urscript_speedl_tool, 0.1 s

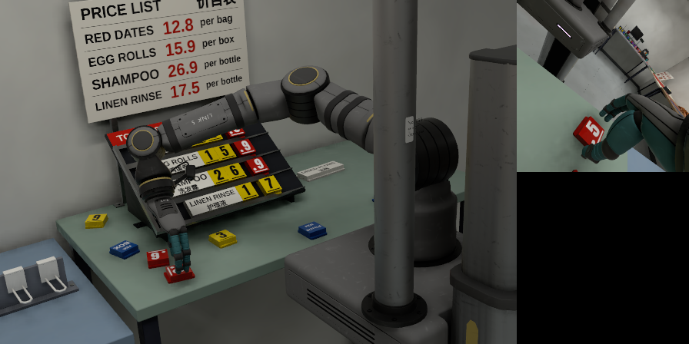R -182 539 1053, 0 100 1, 36 1 -93, 54, tips 12 6 105, 18 72 105, 3 73 106. Base. Camera 574, -2 34 94, 100 7 0

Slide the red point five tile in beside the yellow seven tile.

speedl(in_tool([0.000, 0.000, 0.000, 0.00, 0.00, 0.00]), a=5)
rq_move(83)
set_thumb([0.000, 0.000, 0.000])
set_index([0.000, 0.000, 0.000])
set_middle([0.000, 0.000, 0.000])
set_base([0.000, 0.000, 0.00])
